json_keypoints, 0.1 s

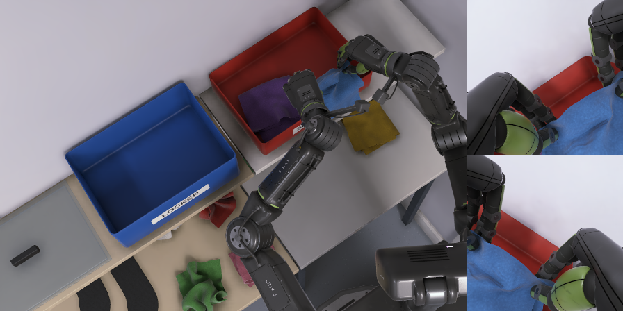R 573 -230 502, 39 23 -89, 89 14 43, 0, tips 16 35 125, 20 51 126, 8 51 127, -13 47 122, -27 49 109. L 578 -127 500, 38 -25 -89, -89 16 -42, 0, tips 15 -38 124, 21 -53 126, 4 -53 126, -12 -47 122, -28 -49 109. Base. Camera -20 321 1932, 36 -13 -92, -55 -83 -10
{"right": {"points": [525.2, -257.4, 608.4, 563.4, -231.3, 497.2, 581.7, -228.4, 506.1], "thumb": [15.8, 35.4, 125.4], "index": [19.5, 50.9, 125.5], "middle": [8.5, 50.8, 127.2], "ring": [-12.5, 47.2, 121.7], "little": [-27.4, 49.0, 109.5]}, "left": {"points": [532.0, -97.7, 607.3, 568.7, -125.6, 496.0, 586.5, -128.9, 504.5], "thumb": [15.2, -37.9, 124.4], "index": [21.0, -52.6, 126.1], "middle": [4.0, -52.5, 125.7], "ring": [-12.5, -46.8, 121.6], "little": [-27.6, -49.0, 109.4]}, "base": [0.0, 0.0, 0.000]}

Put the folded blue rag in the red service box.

{"right": {"points": [543.9, -258.3, 602.3, 579.4, -231.7, 490.4, 597.4, -229.0, 498.5], "thumb": [19.1, 71.2, 108.6], "index": [19.6, 33.1, 117.2], "middle": [5.2, 38.4, 120.7], "ring": [-12.6, 47.7, 121.7], "little": [-27.3, 49.5, 109.5]}, "left": {"points": [551.2, -98.5, 601.1, 584.4, -126.0, 488.7, 602.5, -129.3, 496.6], "thumb": [19.2, -69.7, 109.1], "index": [19.2, -32.6, 116.9], "middle": [4.8, -42.2, 120.4], "ring": [-12.5, -47.8, 121.6], "little": [-27.1, -49.3, 109.3]}}
